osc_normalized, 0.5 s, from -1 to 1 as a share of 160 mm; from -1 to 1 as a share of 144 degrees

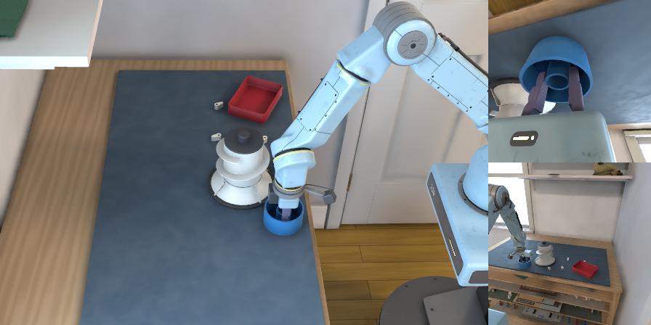R 561 62 45, 0 0 -100, -2 100 0, 33. Base. Camera 732 1052 1158, -5 -72 -69, -100 4 4

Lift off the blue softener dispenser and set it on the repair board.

[0.002, -0.001, -0.009, 0.001, 0.000, 0.000, -0.33, 0.000, 0.000, 0.000]
